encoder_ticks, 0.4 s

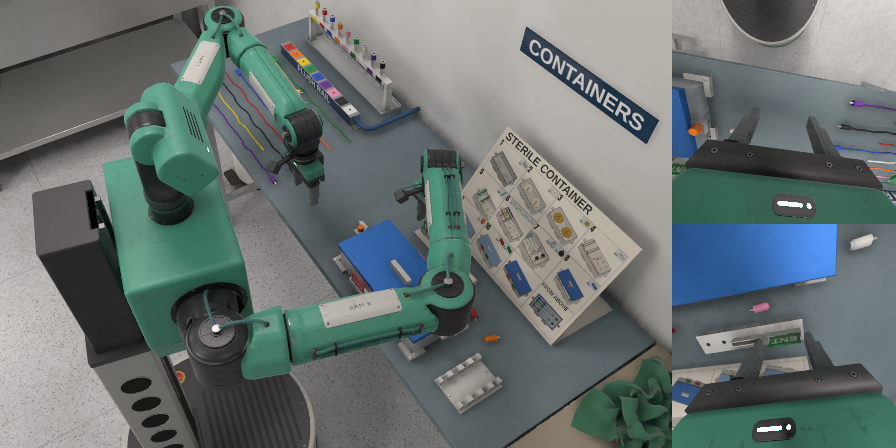R joints 89 8 -93 76 90 -86 56, 631 52 74, 0 0 -100, -22 98 0, 58. L joints 103 60 -104 141 -88 84 -89, 372 232 107, 0 0 -100, -21 98 0, 70. Torso joints 606. Base. Camera 82 -794 1274, 21 60 -77, 94 -34 0
3063,2137,985,2910,3069,1069,2680,58,3220,2735,865,3648,1045,2998,1039,70,606,0,0,2048

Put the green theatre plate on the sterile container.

3049,2136,979,2907,3057,1079,2680,58,3220,2735,865,3648,1045,2998,1039,70,606,0,0,2048
